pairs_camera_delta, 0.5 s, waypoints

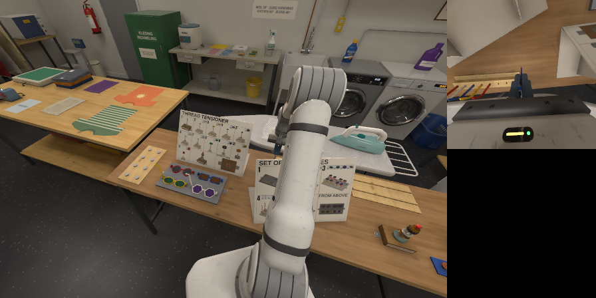R 270 16 884, 0 71 71, -94 -25 25, 3. Base. Head -13 44. Camera 1637, 0 -72 -69

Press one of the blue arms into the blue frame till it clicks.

position x=-193 y=+22 z=-27 rotation rx=-1.0 ry=-0.8 rz=-0.5 grip=-3 | base forward=+0 left=+0 turn_left=+0.0
